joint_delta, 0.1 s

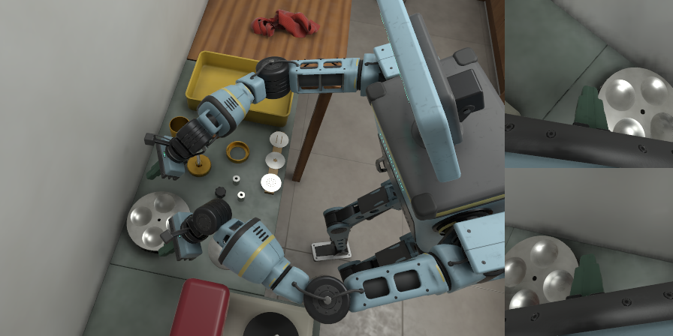R joints 100 23 -72 68 -134 64 42, 751 -169 98, 64 4 -77, 8 -100 1, 0. L joints 101 8 -77 61 -143 72 63, 733 59 89, 64 6 -77, 11 -99 1, 0. Torso joints 411. Base. Camera 627 397 1107, -14 -47 -87, -98 18 6

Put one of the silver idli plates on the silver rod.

R500499500497500499498500 L500498500496499498499500
